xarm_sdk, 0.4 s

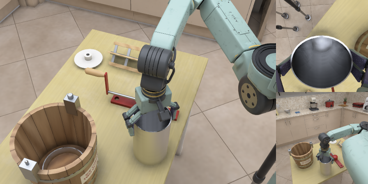R 471 175 148, 0 0 -100, 61 79 0, 120. Base. Camera 222 649 887, 35 -56 -75, -85 -53 0
arm.set_servo_cartesian([471.3, 175.1, 148.3, -180.0, 0.0, 142.3])
arm.set_gripper_position(850)
base.move(0.0, 0.0, 0.0)

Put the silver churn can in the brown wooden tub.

arm.set_servo_cartesian([471.1, 175.1, 146.5, -180.1, 0.0, 142.3])
arm.set_gripper_position(687)
base.move(-0.3, 0.1, 0.0)
